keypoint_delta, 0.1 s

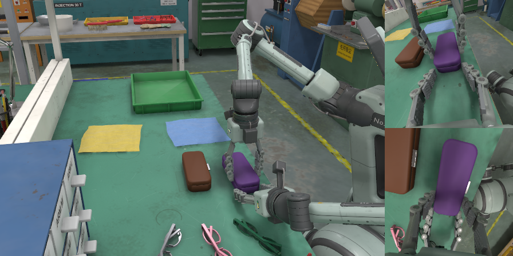R 140 555 832, 4 100 1, 98 -4 21, 65. L 154 579 776, -23 44 87, 96 -1 27, 65. Camera 599, 0 45 89, 100 0 0

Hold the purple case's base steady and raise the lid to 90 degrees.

R488499497530502506501494499 L500501500487500496515499505
